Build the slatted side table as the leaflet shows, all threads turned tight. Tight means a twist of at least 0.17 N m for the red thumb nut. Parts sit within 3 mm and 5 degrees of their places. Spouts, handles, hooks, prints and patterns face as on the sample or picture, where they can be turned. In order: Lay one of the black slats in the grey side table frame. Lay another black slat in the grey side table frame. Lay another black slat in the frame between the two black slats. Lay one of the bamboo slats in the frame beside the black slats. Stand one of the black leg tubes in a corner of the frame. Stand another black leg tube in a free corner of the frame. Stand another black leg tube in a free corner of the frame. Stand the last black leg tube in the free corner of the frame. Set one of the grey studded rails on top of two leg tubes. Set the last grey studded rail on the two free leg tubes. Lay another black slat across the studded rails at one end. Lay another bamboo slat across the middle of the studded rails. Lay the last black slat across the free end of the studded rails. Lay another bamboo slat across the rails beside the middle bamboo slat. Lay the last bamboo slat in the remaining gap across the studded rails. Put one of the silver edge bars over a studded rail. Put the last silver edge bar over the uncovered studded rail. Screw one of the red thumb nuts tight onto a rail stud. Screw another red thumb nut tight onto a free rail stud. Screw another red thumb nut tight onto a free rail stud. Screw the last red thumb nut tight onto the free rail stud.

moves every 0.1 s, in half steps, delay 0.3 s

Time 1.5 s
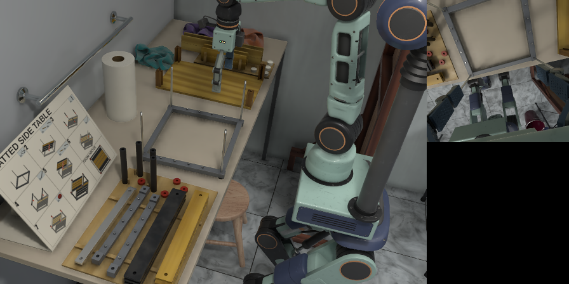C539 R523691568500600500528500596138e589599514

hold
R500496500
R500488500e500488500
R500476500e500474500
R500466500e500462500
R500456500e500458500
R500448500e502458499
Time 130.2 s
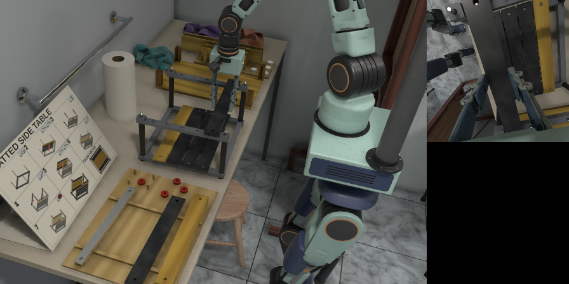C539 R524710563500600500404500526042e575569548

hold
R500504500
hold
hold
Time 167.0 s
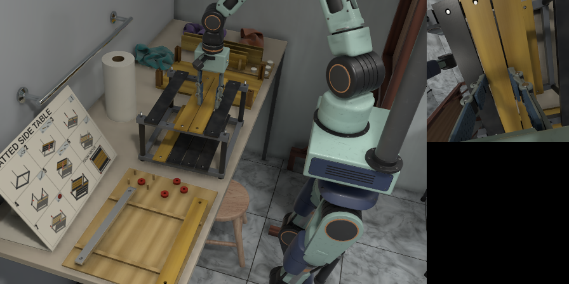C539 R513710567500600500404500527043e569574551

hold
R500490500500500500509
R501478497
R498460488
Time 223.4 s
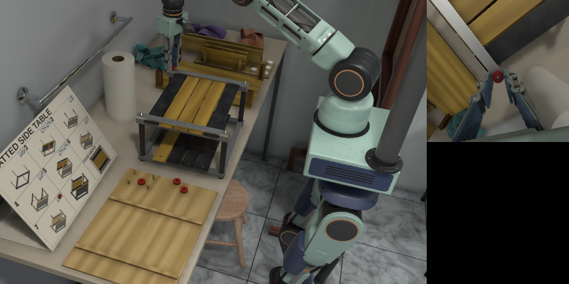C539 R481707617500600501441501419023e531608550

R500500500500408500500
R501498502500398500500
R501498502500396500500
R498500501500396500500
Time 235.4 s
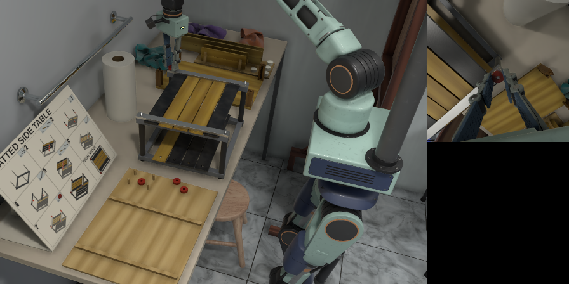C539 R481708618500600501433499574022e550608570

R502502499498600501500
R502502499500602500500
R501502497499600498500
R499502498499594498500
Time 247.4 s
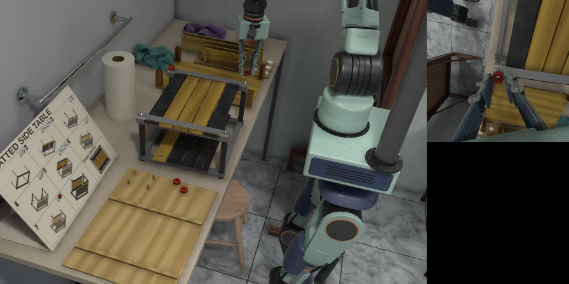C539 R545700600500600500401500485023e598572558

R502512499e505508509
R500506500
hold
hold
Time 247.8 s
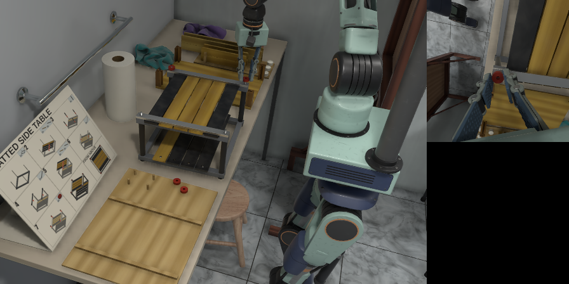C539 R545705599500600501401500485023e596574561

R500500500
hold
hold
R500502500
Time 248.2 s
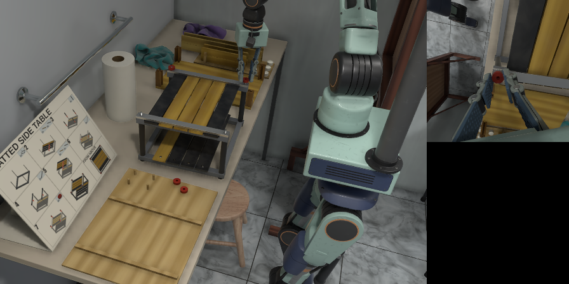C539 R545706600500600500401500486023e597575562

R500506500
R500506500
R500504500
R500502500
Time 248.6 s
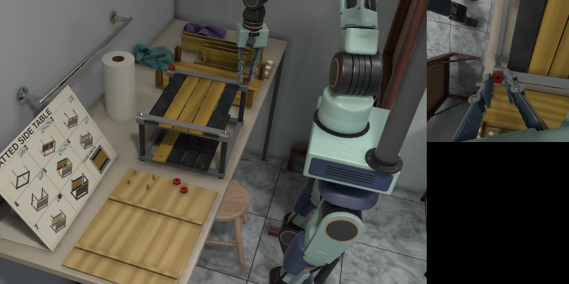C539 R545706600500600501401500486023e597575562

hold
hold
R500502500500500500510
R500502500500500500509
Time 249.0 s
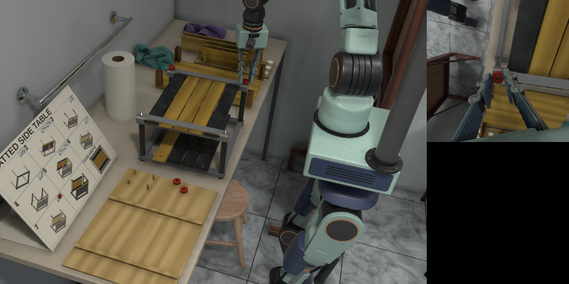C539 R545707600500600500401500485023e597575563

hold
hold
R500498500
hold
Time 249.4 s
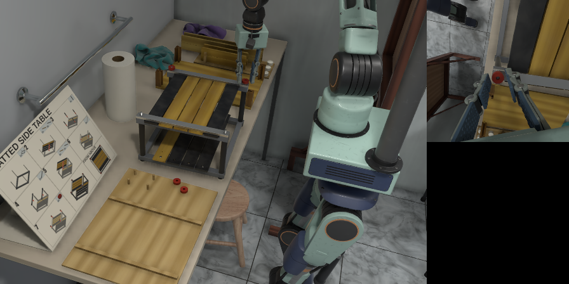C539 R545707600500600500401500485032e597575563

R500498500500494500500
R500498500500480500500
R500500500500462500500
R500500500500446500500
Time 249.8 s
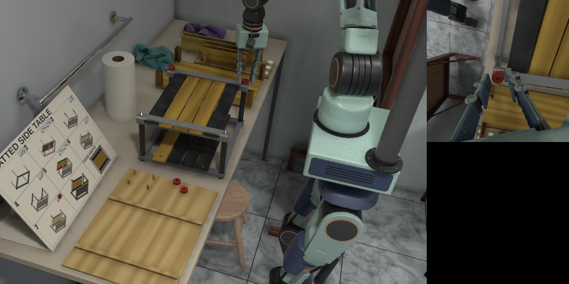C539 R545707600500600500401500485032e597575563

R501500502500436500500
R498500501500432500500
R500500500500448500500
R500500500500474500500
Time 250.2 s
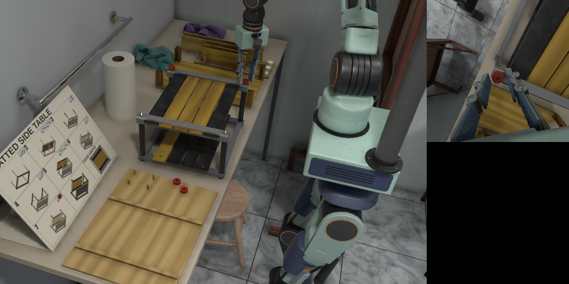C539 R545707600500600500411500454032e599576564

hold
hold
R500500500500514500488
R500500500500534500500
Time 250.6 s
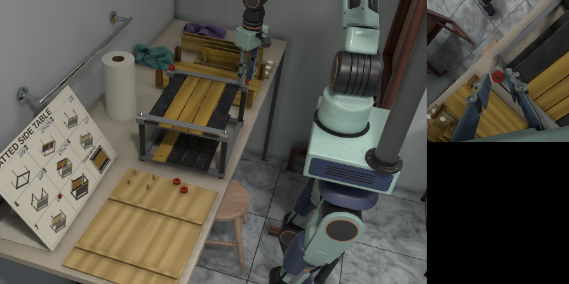C539 R545707600500600500430500429032e602578566

R500500500500564500500
R500500500500590500495
R500500500500604500500
R500500500500608500500
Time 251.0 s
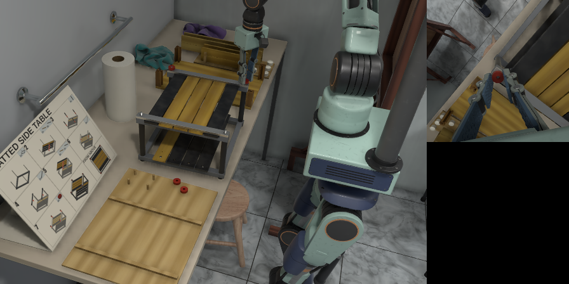C539 R545707600500600500418500443023e601578566

R500500500500608500500
R500500500500606500500
R500500500500606500500
R500500500500606500500
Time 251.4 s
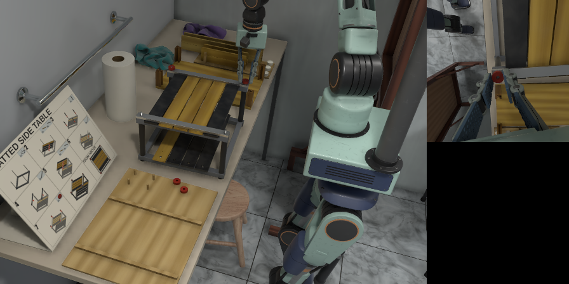C539 R545707600500600500402500518022e594574561

R500502500500606500500
R500502500499606498500
R500502500499606498500
R501502497500606500500
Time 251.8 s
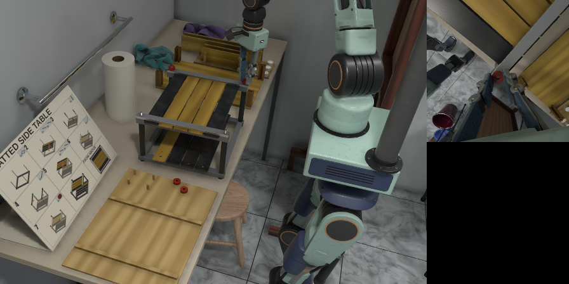C539 R545707600499600500445499583022e588572557

R501502497500606500500
R501502497497606499500e478498489
R501502497497606499500
R501502497498606501500
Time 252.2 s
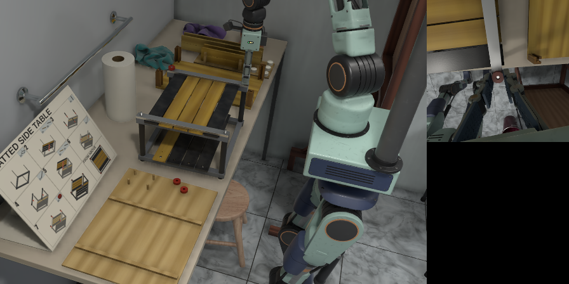C539 R545707600499600501523499597022e581571553

R501502497498606501500
R501502497498604501500
R501502497498606501500
R500502496498606501500
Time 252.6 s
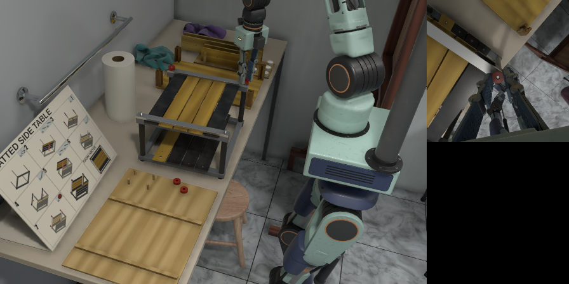C539 R545707600500600501586500550022e576570550

R500502496498606501500
R500502496498606501500
R498502496498606501500
R498502496499606498500
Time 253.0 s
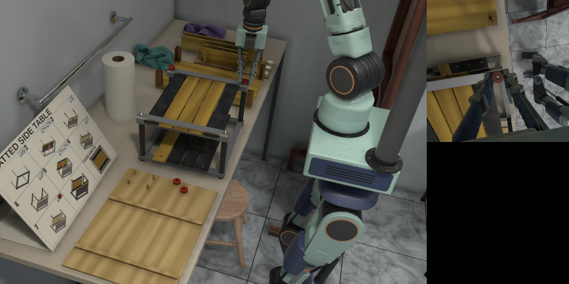C539 R545707600500600501596501472022e570571546

R498502496499606498500
R498504496497604499500e476506490
R498504496498604501500
R498504496498598501500
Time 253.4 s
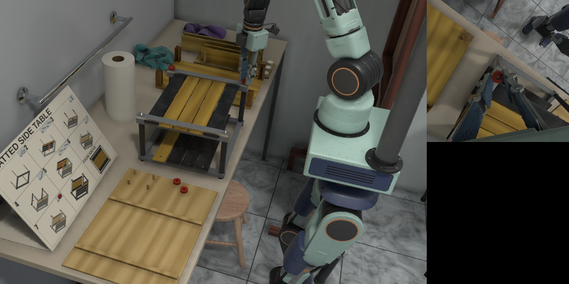C539 R545707600500600501546501411022e563572542

R499504498497562499500
R499504498497520499500
hold
hold
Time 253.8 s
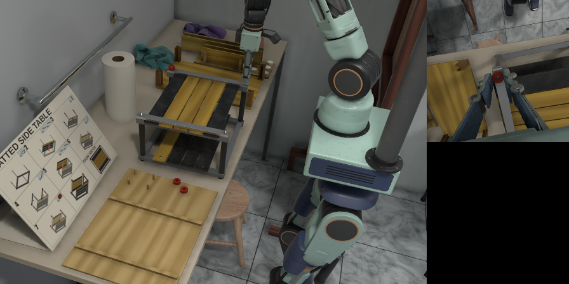C539 R545707600500600501474501404022e558573539

R499504498498532501500
R499504498498566501500
R499504498498580501500
R499504498498584501500
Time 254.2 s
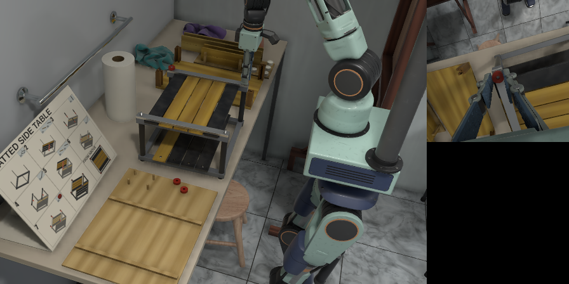C539 R545707600500600501467501406022e556574539

R499504498497586499500
R499504498497580499500
R499504498498550501500
hold
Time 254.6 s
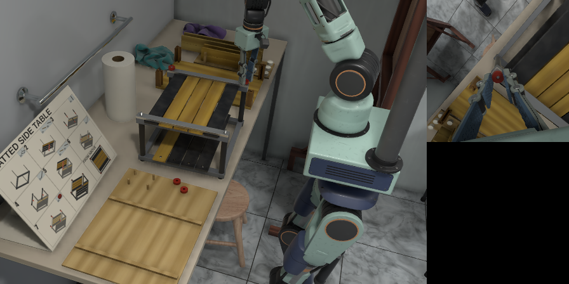C539 R545707600500600501418501443022e551576536

hold
R499504498500486500510
R499504498500466500509
R499502498498436501500
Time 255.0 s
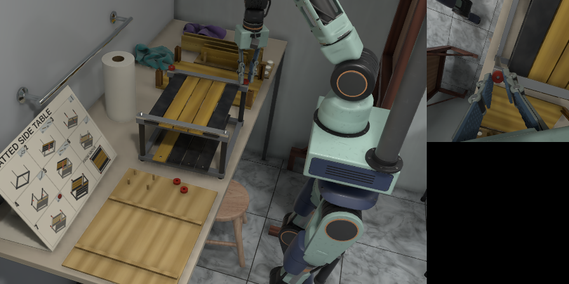C539 R545707600500600501404500471022e547578534

R502500499498408501500
R501500502501396502500
R500500500501396502500
R500500500501394502500
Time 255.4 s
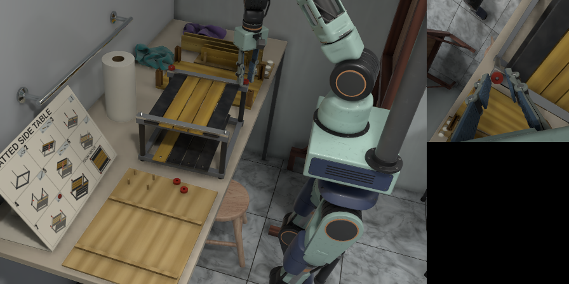C539 R545707600500600500421500439032e549577535

R500500500500396500500
R500500500500394500500
R500498500501394502500
R500498500501394502500
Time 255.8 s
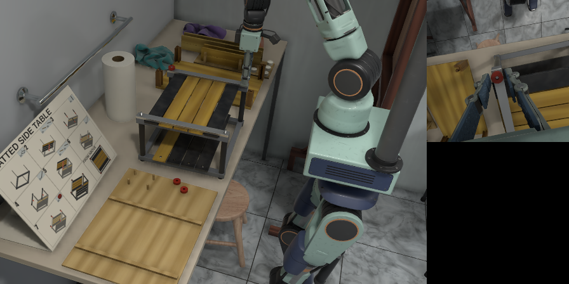C539 R545707600500600500489500401032e557574539

R500500500500396500500e534494521
R498500501500394500500
R501500502500396500500
R502500499500396500500
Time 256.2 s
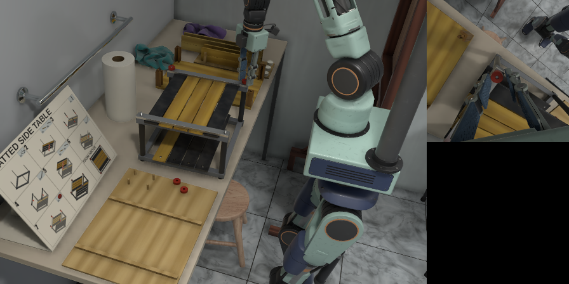C539 R545707600500600500564501423032e563572543

R499500498500394500500
R500500500500396500500
R500500500500396500500
R500500500500396500500
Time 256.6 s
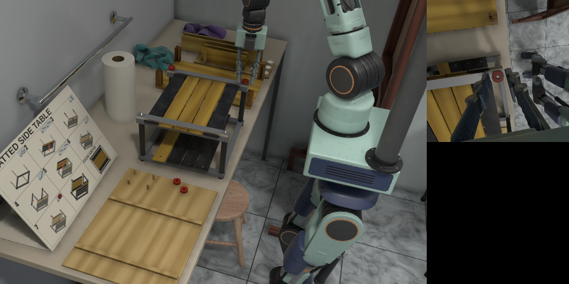C539 R545707600500600500600500494032e570571547

R500500500500396500500
R500500500500394500500
R500500500498394501500
R500500500498396501500
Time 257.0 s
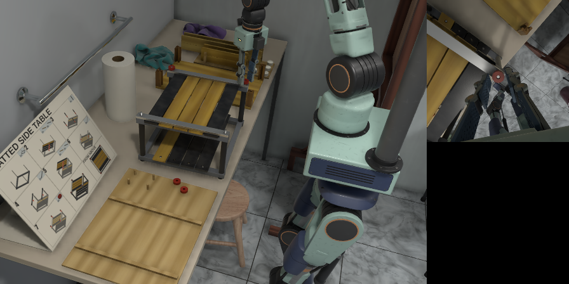C539 R545707600500600501574499567032e575571550

R501500502500396500500
R500500500501394502500
R500500500501396502500e535506520
R502500499500396500500
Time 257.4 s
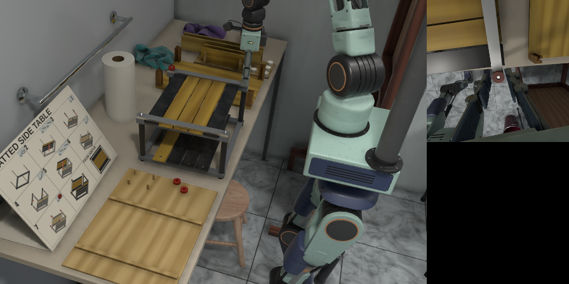C539 R545707600500600500503500600032e581571554

R500500500500396500500
R498500501500394500500
R500500500500394500500
R500500500500394500500
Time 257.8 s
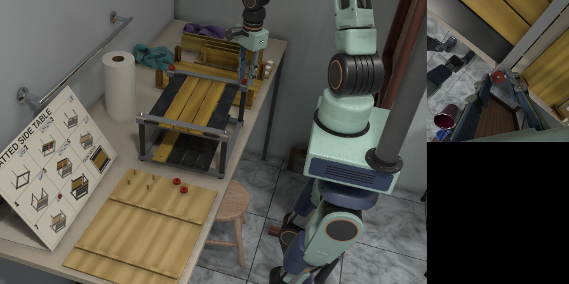C539 R545707600500600500430500572032e588572558

R502500499500404500500
R500500500501440502500
hold
R500500500500498500500
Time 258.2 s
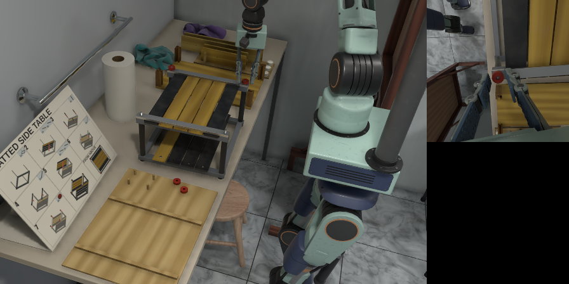C539 R545707600500600500400500499032e594575562

hold
R500500500500504500488
R500500500500514500500
R500500500500530500500
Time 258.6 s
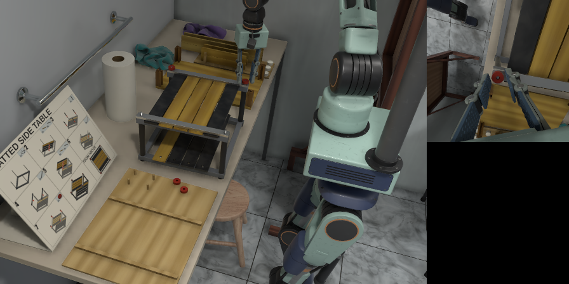C539 R545707600500600501402500482032e597575563

R500500500500560500500
R500500500500588500500
R500502500500600500494
R500502500500602500500
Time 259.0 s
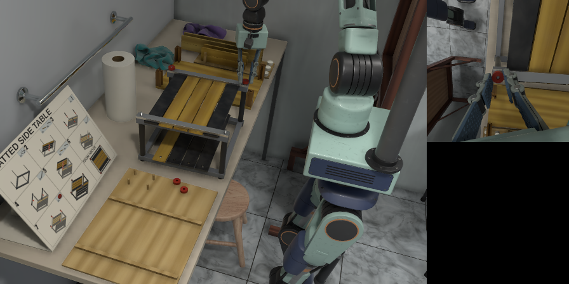C539 R545707600500600500400500500023e595575562

R500502500500604500500
R500502500500604500500
R500502500500604500500
R502502499500602500500
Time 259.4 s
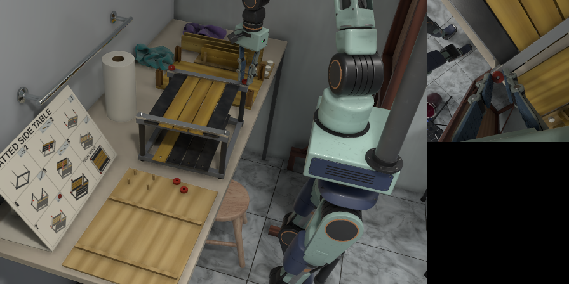C539 R545707600500600501427499568023e589573558

R502502499498602501500e480498488
R502502499497600499500
R501502497497600499500
R501502497497602499500
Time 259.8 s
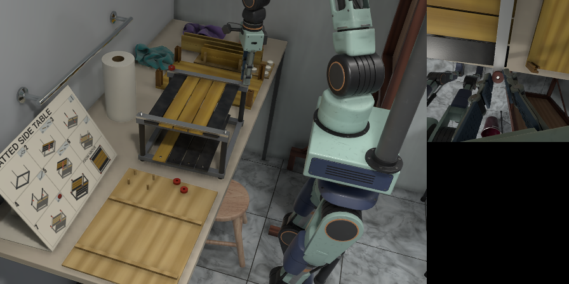C539 R545707600499600501498499600023e583571554

R501502497497602499500
R501502497498602501500
R501502497498602501500
R501502497498604501500
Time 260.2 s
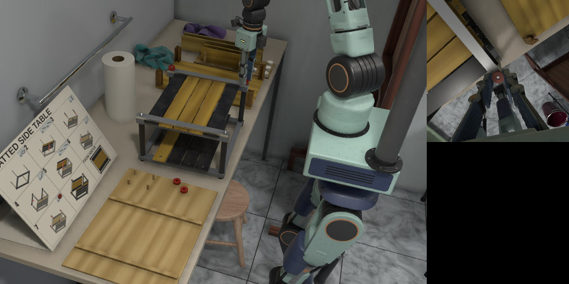C539 R545707600500600501569499572023e577571551

R500502496498604501500
R500502496498600501500
R500502496498602501500
R500502496498602501500
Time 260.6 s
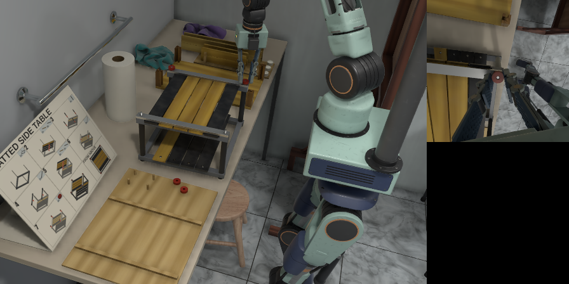C539 R545707600500600501600500502023e571571547

R498502496498602501500e479504491
R498502496498602501500
R498504496498604501500
R498504496500602500500
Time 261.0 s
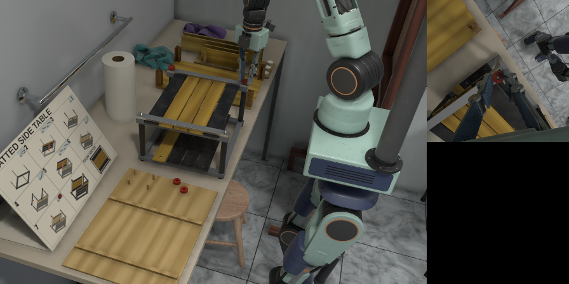C539 R546707600500600501573501432023e565571544

R498504496499602498500
R498504496497602499500
R498504496497602499500
R499504498497594499500
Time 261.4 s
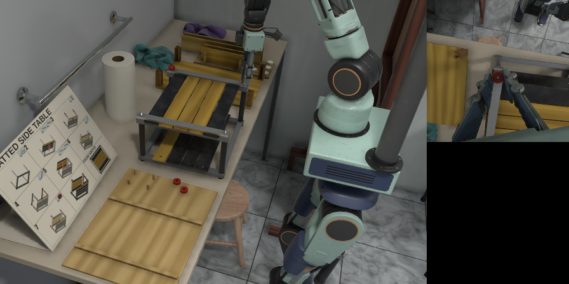C539 R546707600499600501512501401023e560573541

R499504498498558501500
R499504498498520501500
hold
hold
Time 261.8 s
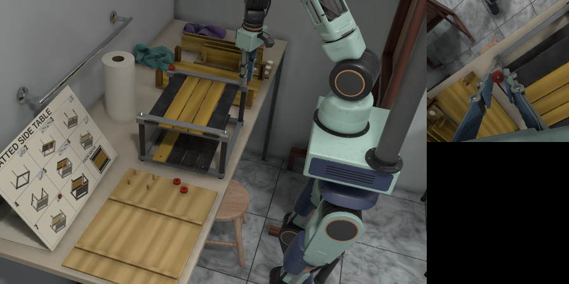C539 R545707600500600501436501423023e553575537

R499504498498484501510
R499504498498466501508
R499502498500436500500
R501500502500410500500
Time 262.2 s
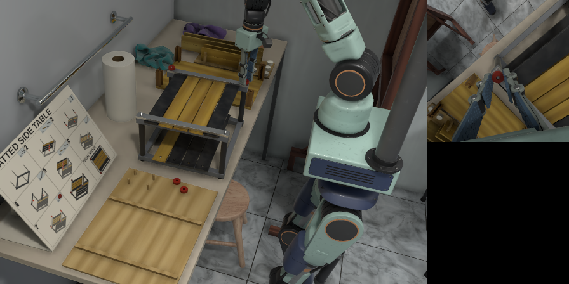C539 R545707600500600501434501425023e552575536

R500500500500398500500
R498500501500398500500
R500498500500398500500
R500498500500396500500e538490520
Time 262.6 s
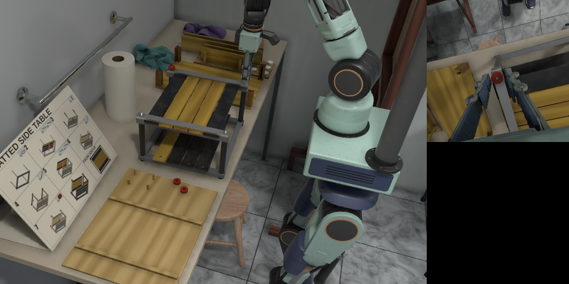C539 R545708600500600501483501402031e556574539

R500500500500396500500
R500500500499396503500
R500500500498398501500
R500500500500398500500
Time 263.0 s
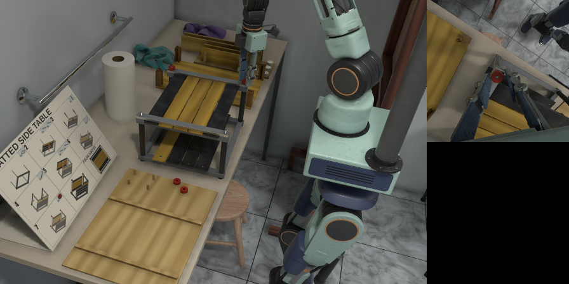C539 R545708600500600501558500418031e563572543

R500500500500398500500
R500500500500398500500
R500500500501396502500
R500500500501396502500
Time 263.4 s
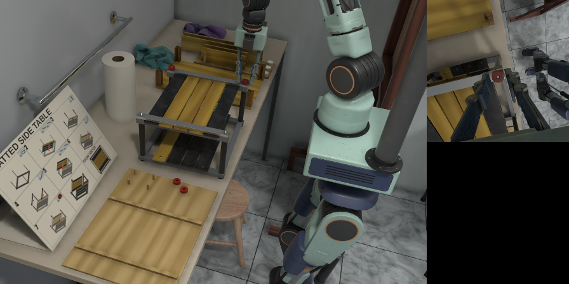C539 R545707600500600500599500483031e569571547

R500500500500396500500
R500500500500398500500
R500500500500398500500
R500500500500396500500
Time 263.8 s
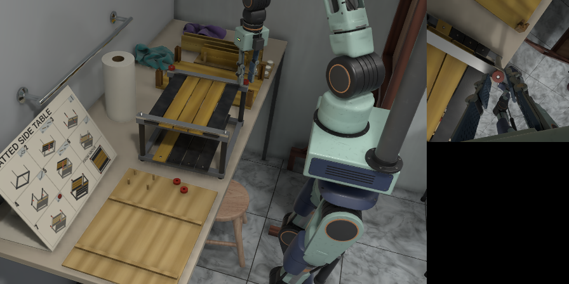C539 R545708600499600500581500559031e575571550

R500500500500396500500
R500500500500398500500
R500500500500396500500
R500500500500396500500e534506521
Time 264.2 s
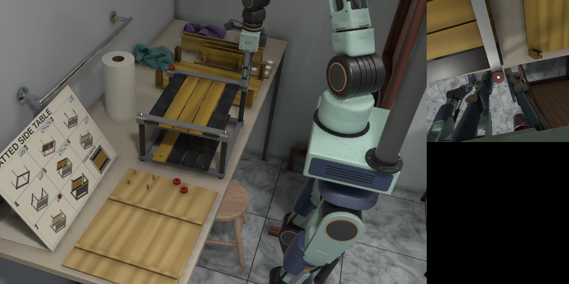C539 R545707600500600500515500599031e580571553

R500500500500398500500
R501500502500398500500
R500500500500398500500
R500500500501396502500
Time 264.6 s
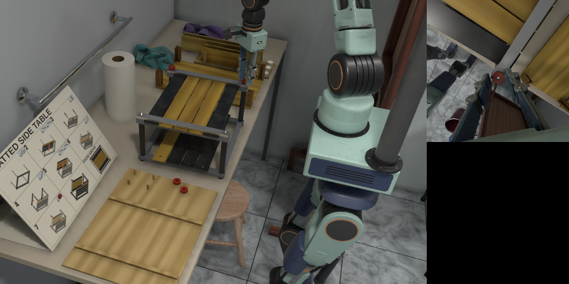C539 R545707600500600500440500580031e586572557

R502500499501398502500
R500500500500404500500
R500500500500440500500
R498500501500480500500
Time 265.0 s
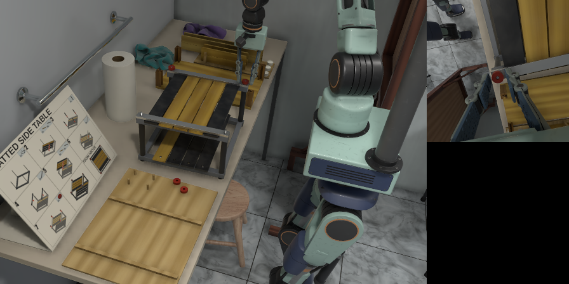C539 R545707600500600501401500514031e593574561

R500500500
hold
R500500500500502500488
R500500500500514500500
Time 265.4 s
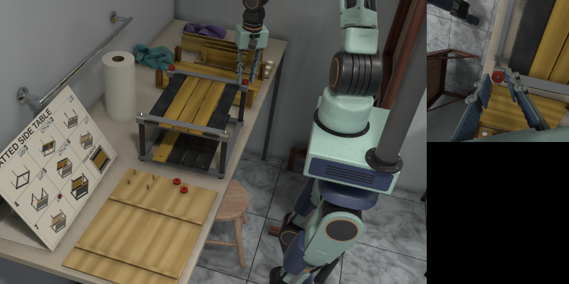C539 R545707600500600501403500478031e597576563

R500500500500532500500
R500500500500562500500
R500500500500588500500
R500500500500600500496
